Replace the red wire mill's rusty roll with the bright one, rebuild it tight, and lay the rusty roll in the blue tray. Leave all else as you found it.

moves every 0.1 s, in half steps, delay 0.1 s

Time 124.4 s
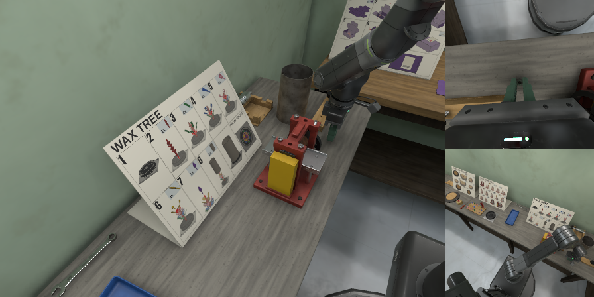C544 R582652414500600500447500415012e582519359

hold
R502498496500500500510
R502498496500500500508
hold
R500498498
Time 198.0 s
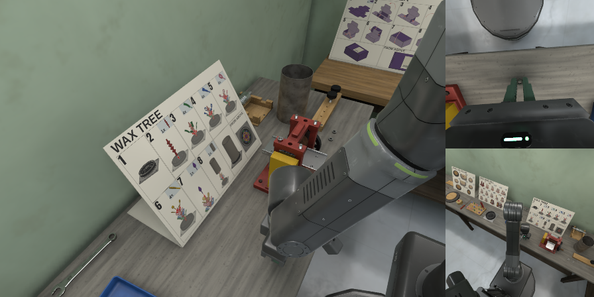C544 R525650314500600500447500415012e546504295

R502512500
hold
hold
hold
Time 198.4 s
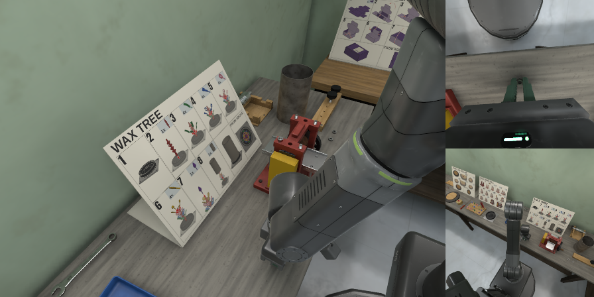C544 R525653314500600500447500415012e544505295

hold
R502500502
hold
R502500502
hold
hold
R502500500500500500510
R502500500500500500508
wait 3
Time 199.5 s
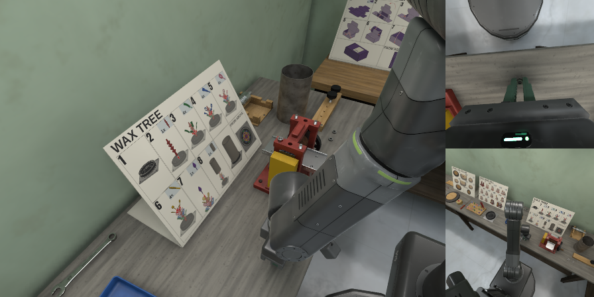C544 R525653315500600500447500415018e544505295

hold
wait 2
R502482502500502500500
R502464506500506500500
R503446522500522500500
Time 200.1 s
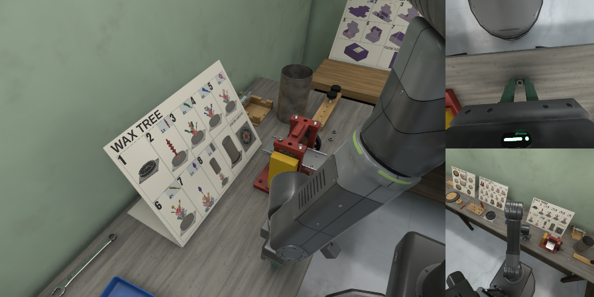C544 R525652315500600500446500416020e545505295

R504436538500540500500
R507428556500558500500
R510426568500572498500
R508426574500580498500
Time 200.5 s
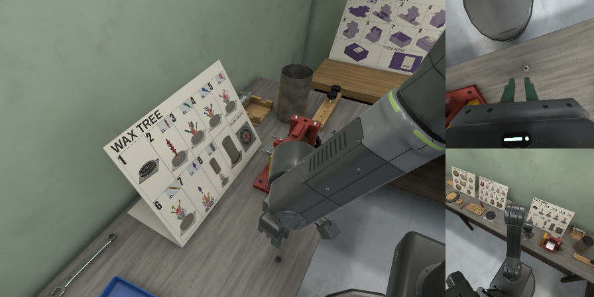C544 R526638322500600500425500433020e559497297

R508428576500582500500
R510432578502584500500
R510434580502586500500
R508438582500588500500
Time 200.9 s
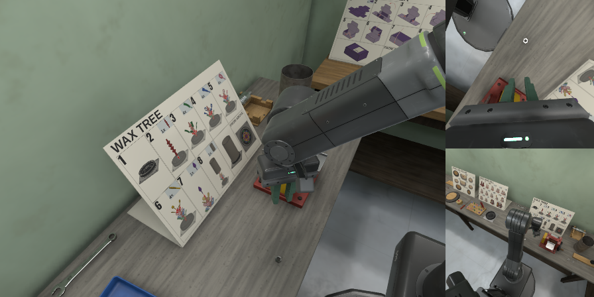C544 R527623339500600500401500488020e572492300

R508440584500590500500
R508444586500592498500
R508450586502592498500
R508466576502580500500
